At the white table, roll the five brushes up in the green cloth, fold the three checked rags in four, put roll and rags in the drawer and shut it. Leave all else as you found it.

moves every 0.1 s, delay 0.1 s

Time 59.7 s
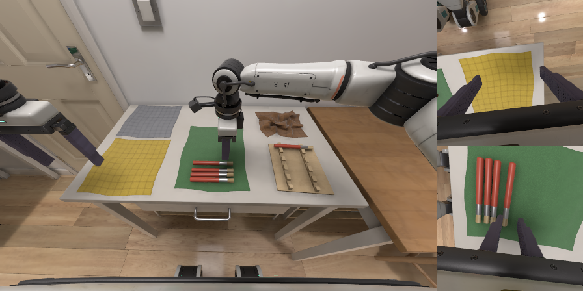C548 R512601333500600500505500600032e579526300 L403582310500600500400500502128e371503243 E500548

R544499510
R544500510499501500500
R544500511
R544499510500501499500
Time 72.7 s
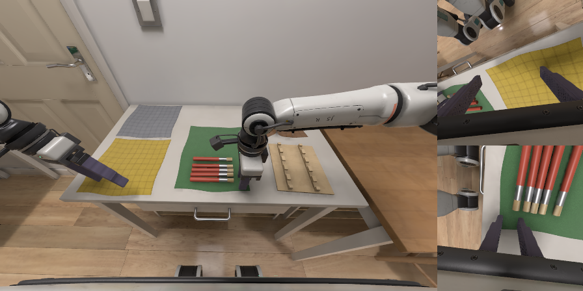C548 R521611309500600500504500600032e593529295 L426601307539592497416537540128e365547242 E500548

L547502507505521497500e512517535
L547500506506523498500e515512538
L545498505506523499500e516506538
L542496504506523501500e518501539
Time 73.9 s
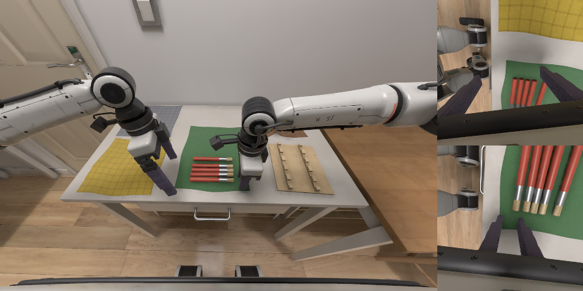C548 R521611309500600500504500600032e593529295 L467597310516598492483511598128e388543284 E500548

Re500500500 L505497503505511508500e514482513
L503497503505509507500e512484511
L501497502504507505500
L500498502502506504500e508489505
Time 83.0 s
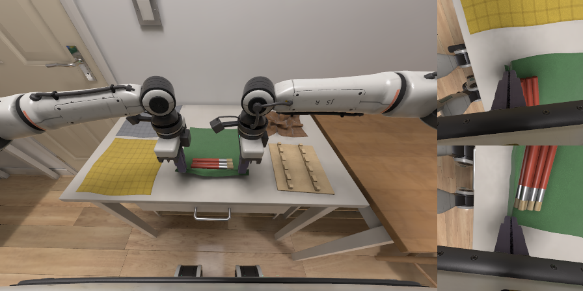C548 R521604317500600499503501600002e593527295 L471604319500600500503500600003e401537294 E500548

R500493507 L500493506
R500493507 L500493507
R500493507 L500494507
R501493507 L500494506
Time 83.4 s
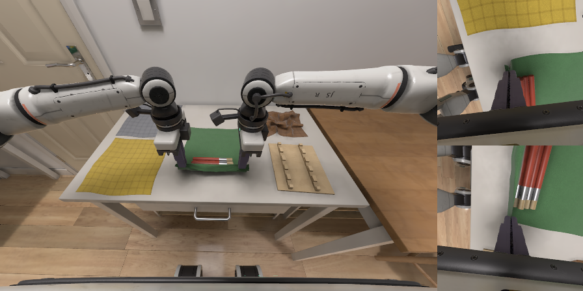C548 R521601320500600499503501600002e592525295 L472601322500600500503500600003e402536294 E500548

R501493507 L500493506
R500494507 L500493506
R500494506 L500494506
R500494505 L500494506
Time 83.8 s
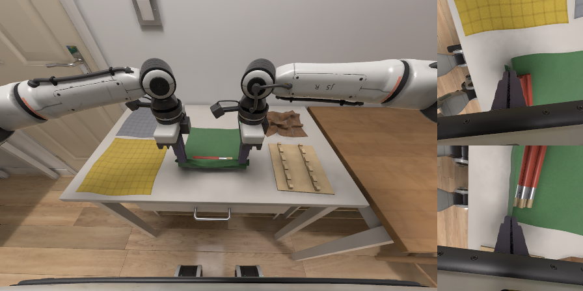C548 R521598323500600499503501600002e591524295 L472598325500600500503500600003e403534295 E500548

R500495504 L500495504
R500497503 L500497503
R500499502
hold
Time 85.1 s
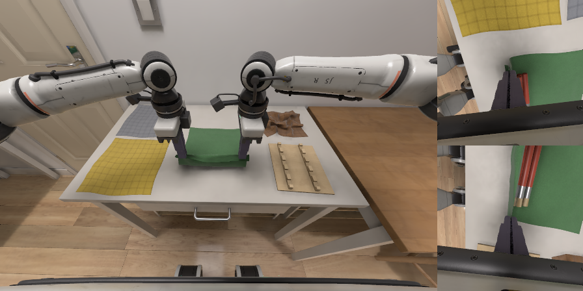C548 R521596326500600499503501600002e590524296 L472597327500600500503500600003e404533295 E500548

R500498509 L500498509
R500497509 L500497509
R500497509 L500497509
R500497509 L500498509
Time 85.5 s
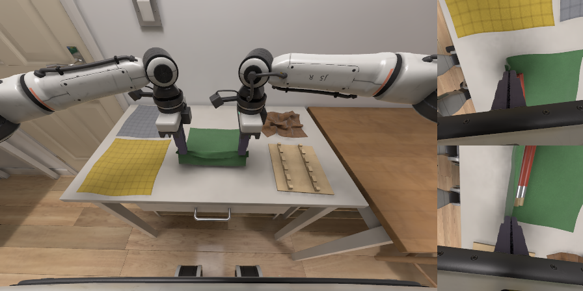C548 R521595330501600500503500600002e588523297 L472595332500600500503500600003e406532297 E500548

R500499509 L500499509
R500500509501501500500 L500499510
R501501509 L500501510
R501502510 L501502509
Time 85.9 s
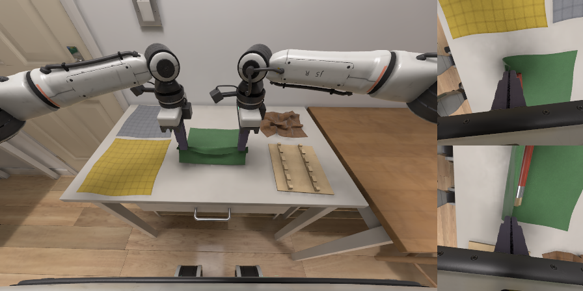C548 R521595333501600500503500600002e587523297 L472595335500600500503500600003e408532297 E500548

R500503510 L501503509
R500503509500500500500 L500503509
R500503509 L500503509
R500503509 L500503509
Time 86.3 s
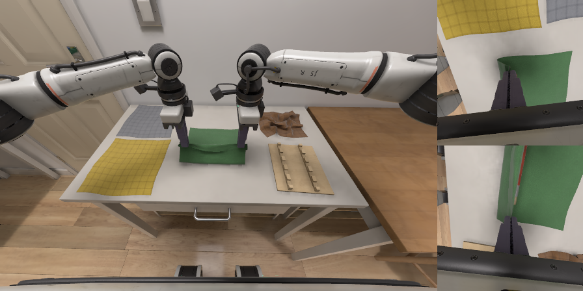C548 R522596338501600500503500600002e585524298 L472596339500600500503500600003e410533298 E500548

R501505508 L500504508
R500506507 L500506507
R500506507 L500507507
R500507506 L500507507
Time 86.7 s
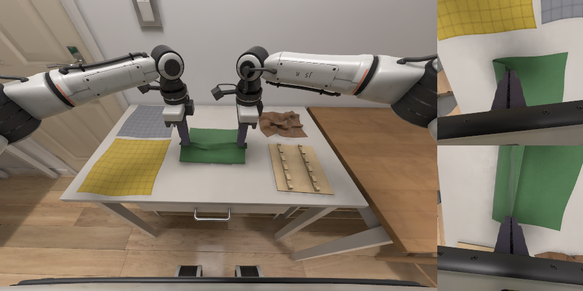C548 R522598341500600500504500600002e583526299 L472598343500600500503500600003e412534299 E500548

R500507506 L500507506
R500507506 L500507506
R500507506 L500508505
R500508505 L500508504
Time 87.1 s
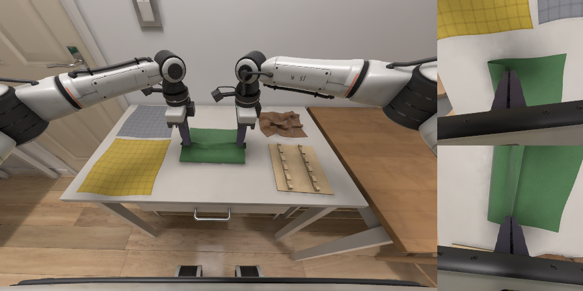C548 R522601344501600500504500600002e582528299 L472601346500600500503500600003e413536300 E500548

R500509503 L500509503
R500509502 L500509502
R500509501 L500509501
R500509501 L500509501
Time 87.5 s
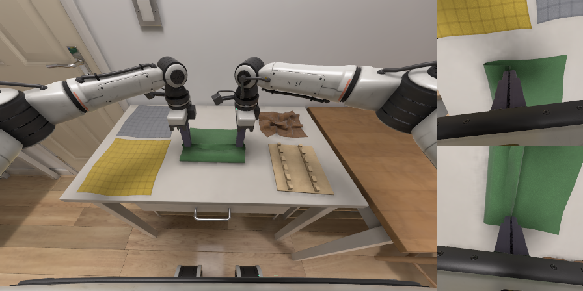C548 R522605345500600500504500600002e581530300 L472605347500600500503500600003e414537300 E500548

R500508501 L500508501
R500507501 L500506501
R500504500 L500504501
R500502500
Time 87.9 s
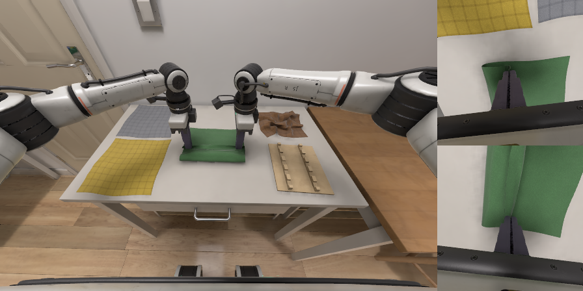C548 R522608346500600500503500600002e581532300 L472608347500600500503500600003e414539300 E500548

hold
hold
hold
hold
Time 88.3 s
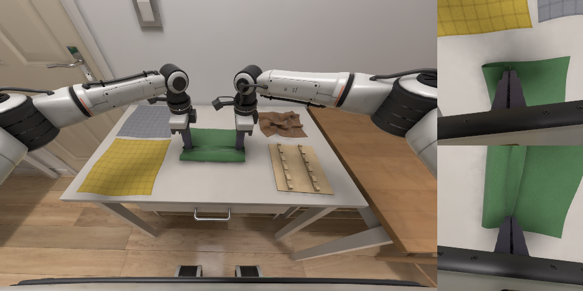C548 R522609346500600500503500600002e581532300 L472609348500600500503500600003e414539300 E500548

R500500500 L500501500
R500501500 L500502499
R500503499 L500504499
R500505498 L500505499
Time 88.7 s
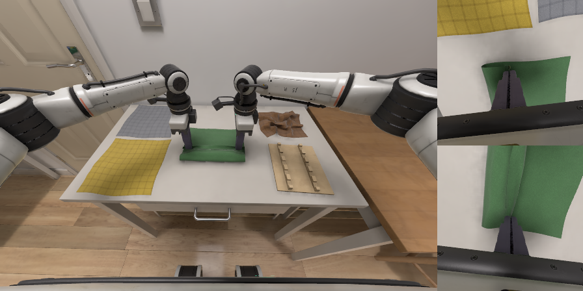C548 R522609346500600500503499600002e581532300 L473609347500600500503500600003e414540300 E500548

R500505498 L500505498500500499500e497500499
R500505498499500501500 L500505498e497499499
R500505498 L499505498
R501505498 L499506497
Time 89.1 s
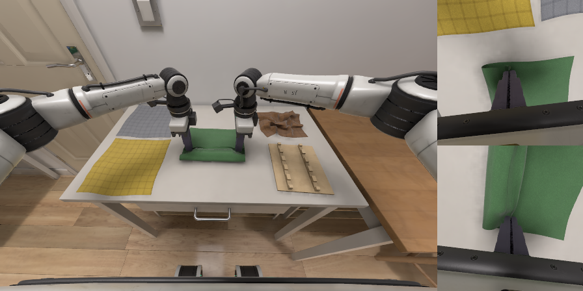C548 R522611345500600500504500600002e581533300 L473611347501600500503500600003e414540300 E500548

R501505498 L499506497
R501504498
hold
R501503499
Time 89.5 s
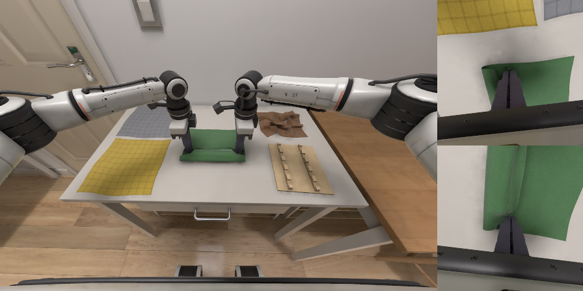C548 R522612345499600500504500600002e582534300 L473612346501600501503499600003e413540300 E500548

hold
hold
hold
hold
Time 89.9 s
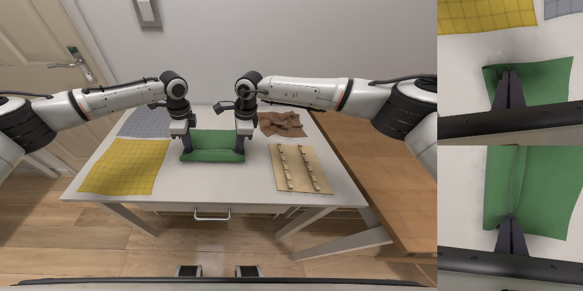C548 R522612345499600500504500600002e582534300 L473612346501600500503499600003e413540299 E500548

hold
hold
hold
hold
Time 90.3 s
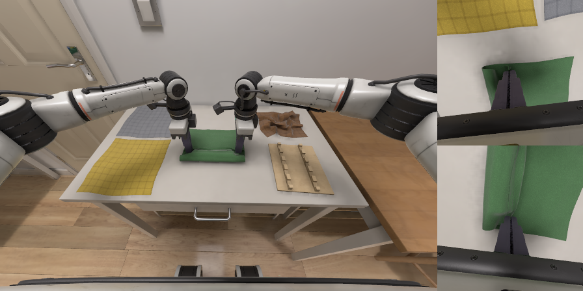C548 R522612344499600500504500600002e582534300 L473612346501600500503500600003e413540299 E500548

hold
hold
hold
hold
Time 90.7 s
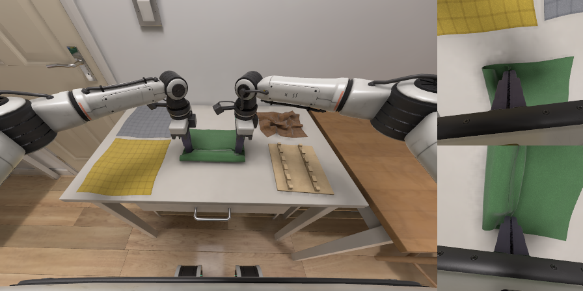C548 R522612344499600500504500600002e582534300 L473612346501600500503500600003e413540299 E500548

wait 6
R501501499
R501500500500499499500 L500500500499500501500
R501498500 L500498500
R500496501500500499500 L500495501
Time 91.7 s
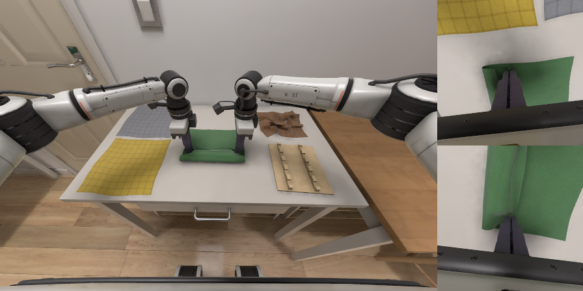C548 R522612344500600500503500600002e582534300 L473612346500600500503500600003e413540300 E500548

R500494501500500499500 L500494502
R500495503 L500495503500500501500
R500496505 L500496505
R500498506 L500498506
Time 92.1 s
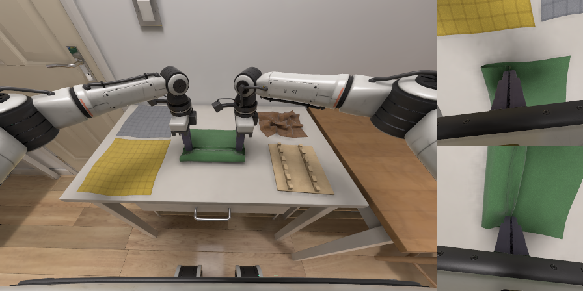C548 R522610345501600500503500600002e581532300 L473610347499600499503501600003e414539300 E500548

R500499507 L501500507
R500501507 L501501507
R500501507 L500501507
R500502506 L500501506
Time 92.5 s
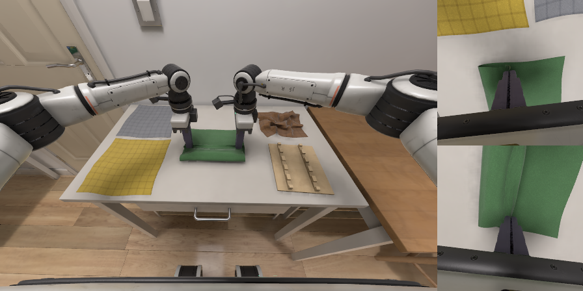C548 R522610348501600500503500600002e579533300 L473610350499600499503501600003e417539301 E500548

R500502505 L500502506
R500504504 L500505504
R500506502 L500506502
R500507500 L500506500
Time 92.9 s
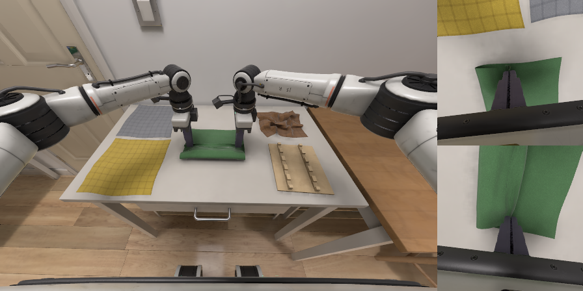C548 R522611350501600500503500600002e577533301 L473611352499600499503501600003e418540301 E500548

R500506499 L500505498
R500504497 L500505497
R500503497 L499504497
R500502498 L500503497
